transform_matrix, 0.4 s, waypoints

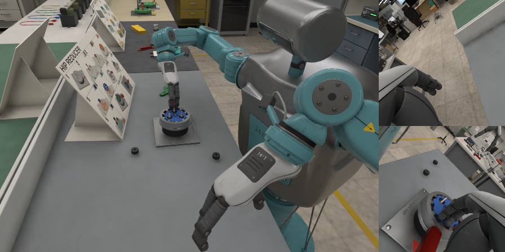R 340 -328 932, 3 4 -100, 37 93 5, 74, tips 15 2 125, 24 92 126, 6 91 125. L 541 232 1061, 1 0 -100, -100 0 -1, 96, tips 15 12 123, 21 -106 124, 4 -106 125. Base. Camera 731 395 1409, -44 -68 -58, -85 52 3
right matrix: -0.930 0.367 0.032 0.340 0.368 0.929 0.045 -0.328 -0.013 0.053 -0.998 0.932; gripper: 0.074; thumb: 0.015 0.002 0.125; index: 0.024 0.092 0.126; middle: 0.006 0.091 0.125
left matrix: 0.001 -1.000 0.007 0.541 -1.000 -0.001 -0.001 0.232 0.001 -0.007 -1.000 1.061; gripper: 0.096; thumb: 0.015 0.012 0.123; index: 0.021 -0.106 0.124; middle: 0.004 -0.106 0.125
base: 0.000 0.000 0.000

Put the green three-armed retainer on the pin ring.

right matrix: -0.930 0.366 0.031 0.340 0.367 0.929 0.044 -0.328 -0.013 0.053 -0.999 0.939; gripper: 0.076; middle: 0.006 0.095 0.125
left matrix: 0.002 -1.000 0.007 0.540 -1.000 -0.002 -0.001 0.232 0.001 -0.007 -1.000 1.061
